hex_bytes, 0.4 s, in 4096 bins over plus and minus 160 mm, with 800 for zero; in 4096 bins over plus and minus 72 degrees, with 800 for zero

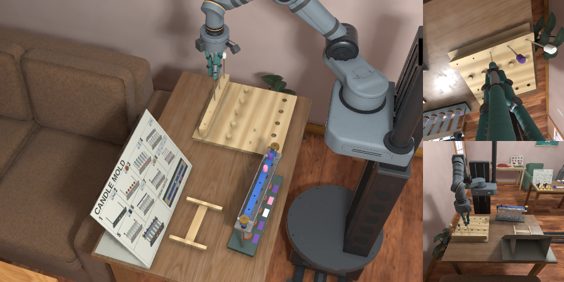R 1 1289 1353, -1 100 0, -11 0 99, 14. Base. Camera 1498, -1 78 62, 100 1 0

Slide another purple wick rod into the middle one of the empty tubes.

7AA5645B67FB8067F3F14800800800
